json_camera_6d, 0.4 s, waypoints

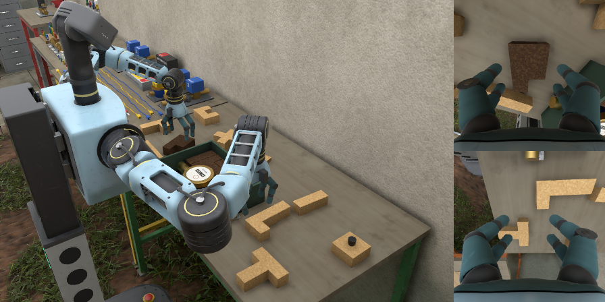R 71 135 1097, 4 85 53, 83 -32 45, 61, tips 19 -39 131, 19 39 131, -19 39 131, -19 -38 132. L -186 -71 1600, 4 85 53, 85 26 -47, 84, tips 19 50 131, 19 -50 131, -19 -51 131, -19 50 131. Base. Camera 1660, -3 -85 -53
{"right": {"position": [0.071, 0.135, 1.097], "rotation": [-0.552, -0.423, 0.719, 0.833, -0.317, 0.453], "gripper": 0.061, "thumb": [0.019, -0.039, 0.131], "index": [0.019, 0.039, 0.131], "middle": [-0.019, 0.039, 0.131], "ring": [-0.019, -0.038, 0.132]}, "left": {"position": [-0.186, -0.071, 1.600], "rotation": [0.532, -0.466, 0.707, 0.846, 0.256, -0.468], "gripper": 0.084, "thumb": [0.019, 0.050, 0.131], "index": [0.019, -0.050, 0.131], "middle": [-0.019, -0.051, 0.131], "ring": [-0.019, 0.050, 0.131]}, "base": [0.000, 0.000, 0.000]}

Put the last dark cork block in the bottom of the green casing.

{"right": {"position": [0.071, 0.135, 1.097], "rotation": [-0.552, -0.423, 0.719, 0.833, -0.317, 0.453], "gripper": 0.061, "thumb": [0.019, -0.039, 0.131], "index": [0.019, 0.039, 0.131], "middle": [-0.019, 0.039, 0.131], "ring": [-0.019, -0.039, 0.132]}, "left": {"position": [-0.186, -0.040, 1.623], "rotation": [0.532, -0.460, 0.710, 0.846, 0.266, -0.462], "gripper": 0.084, "thumb": [0.019, 0.050, 0.131], "index": [0.019, -0.051, 0.131], "middle": [-0.019, -0.051, 0.131], "ring": [-0.019, 0.050, 0.131]}, "base": [0.000, 0.000, 0.000]}
